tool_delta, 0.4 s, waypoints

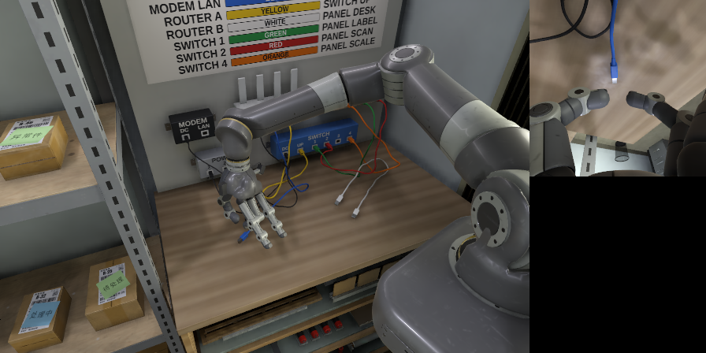R -92 645 659, -3 99 -17, 75 -9 -66, 21, tips 0 -23 158, 30 123 158, 0 21 160, -30 125 157. Base. Camera 711, -2 59 81, 100 4 0

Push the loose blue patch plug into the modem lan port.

R511497519500483505503t500498500i500502499m500501500r500500500 B500500500
